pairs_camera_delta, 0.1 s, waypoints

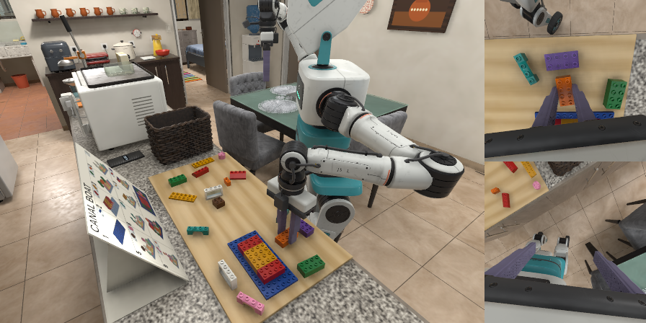R 103 -373 1114, 3 85 52, 8 -52 85, 128. L 128 209 745, 3 85 52, 63 39 -67, 30. Base. Camera 601, -3 -85 -52

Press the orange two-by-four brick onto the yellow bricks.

R: position x=+0 y=+0 z=+0 | L: position x=-4 y=-19 z=-15 rotation rx=+0.1 ry=-0.1 rz=-0.1 grip=-30 | base forward=+0 left=+0 turn_left=+0.0
